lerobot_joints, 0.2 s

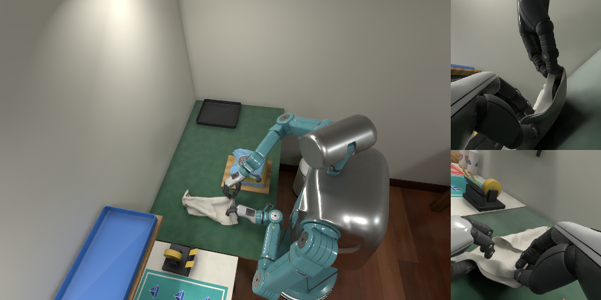R joints 64 34 -83 112 33 -45 63, 452 17 75, -7 38 -92, 86 50 14, 0, tips 16 43 122, 21 57 124, 4 55 123. L joints 29 25 -85 112 -58 -94 92, 427 90 38, 69 13 -71, -70 -13 -70, 8, tips 15 -36 123, 21 -58 124, 4 -60 125. Torso joints 283. Base. Camera 203 551 1195, 27 -56 -78, -92 -38 -5
{"right_j1.pos": 64.4, "right_j2.pos": 34.0, "right_j3.pos": -83.1, "right_j4.pos": 112.0, "right_j5.pos": 33.5, "right_j6.pos": -45.1, "right_j7.pos": 63.4, "right_grip.pos": 0, "right_thumb_x.pos": 15.7, "right_thumb_y.pos": 42.9, "right_thumb_z.pos": 122.2, "right_index_x.pos": 20.8, "right_index_y.pos": 56.8, "right_index_z.pos": 124.5, "right_middle_x.pos": 3.8, "right_middle_y.pos": 54.8, "right_middle_z.pos": 123.3, "left_j1.pos": 29.3, "left_j2.pos": 25.0, "left_j3.pos": -84.6, "left_j4.pos": 111.5, "left_j5.pos": -58.4, "left_j6.pos": -94.3, "left_j7.pos": 91.9, "left_grip.pos": 9, "left_thumb_x.pos": 15.5, "left_thumb_y.pos": -35.6, "left_thumb_z.pos": 123.1, "left_index_x.pos": 21.1, "left_index_y.pos": -58.0, "left_index_z.pos": 124.5, "left_middle_x.pos": 4.4, "left_middle_y.pos": -60.2, "left_middle_z.pos": 124.8, "t1.pos": 282.8, "forward.pos": 0.0, "left.pos": 0.0, "turn_left.pos": 0.0}

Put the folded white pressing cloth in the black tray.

{"right_j1.pos": 64.4, "right_j2.pos": 34.0, "right_j3.pos": -83.1, "right_j4.pos": 112.0, "right_j5.pos": 33.5, "right_j6.pos": -45.1, "right_j7.pos": 63.4, "right_grip.pos": 0, "right_thumb_x.pos": 17.1, "right_thumb_y.pos": 52.2, "right_thumb_z.pos": 118.9, "right_index_x.pos": 20.3, "right_index_y.pos": 48.3, "right_index_z.pos": 121.2, "right_middle_x.pos": 3.9, "right_middle_y.pos": 53.0, "right_middle_z.pos": 122.4, "left_j1.pos": 29.2, "left_j2.pos": 25.2, "left_j3.pos": -85.1, "left_j4.pos": 111.3, "left_j5.pos": -59.5, "left_j6.pos": -94.0, "left_j7.pos": 92.4, "left_grip.pos": 7, "left_thumb_x.pos": 15.5, "left_thumb_y.pos": -35.6, "left_thumb_z.pos": 124.1, "left_index_x.pos": 21.1, "left_index_y.pos": -56.0, "left_index_z.pos": 125.5, "left_middle_x.pos": 4.4, "left_middle_y.pos": -56.2, "left_middle_z.pos": 124.8, "t1.pos": 282.8, "forward.pos": 0.0, "left.pos": 0.0, "turn_left.pos": 0.0}
